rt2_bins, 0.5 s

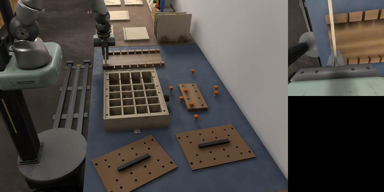R 371 132 803, 0 0 -100, 100 -2 0, 5. Base. Camera 397 -1096 1458, 12 79 -60, 99 -14 1

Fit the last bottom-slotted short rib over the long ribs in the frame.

0 134 109 184 128 129 99 255 128 128 128
